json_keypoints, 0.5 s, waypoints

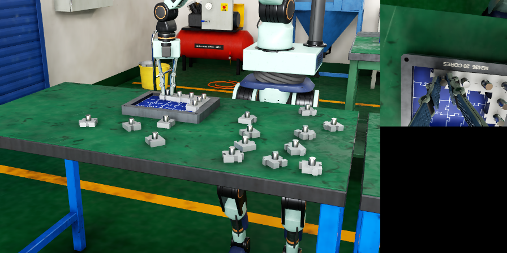R 275 -339 57, 0 0 -100, -37 93 0, 17. Base. Camera 1749 359 480, -87 -36 -33, -38 92 0
{"arm": {"points": [274.5, -338.8, 176.5, 281.4, -356.4, 56.6, 267.6, -322.1, 56.5]}, "base": [0.0, 0.0, 0.000]}

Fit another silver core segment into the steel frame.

{"arm": {"points": [273.5, -339.2, 175.4, 277.4, -348.6, 55.5, 270.0, -330.0, 55.4]}, "base": [-0.1, -0.1, 0.000]}
